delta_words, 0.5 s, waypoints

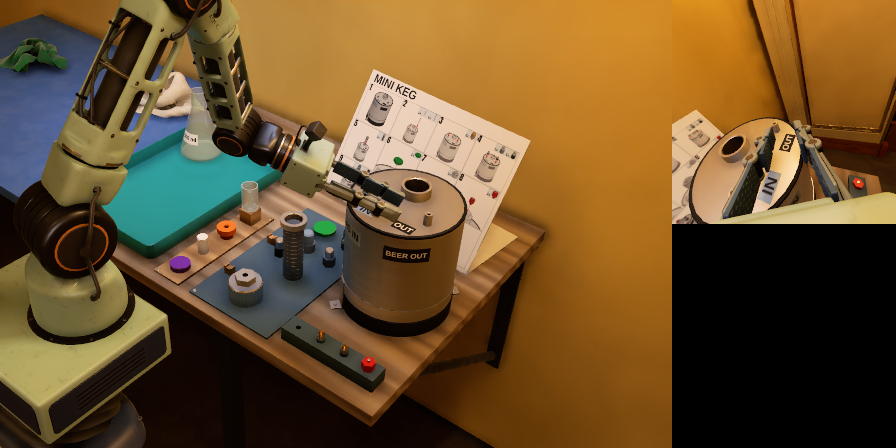R 124 749 1071, 92 37 -16, -17 1 -99, 34. Base. Camera 1813, 3 60 80, 100 -5 0

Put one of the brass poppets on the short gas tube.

R left 90 down 32 near 37 tipaway 4 cw 6 tipleft 12 B500500500
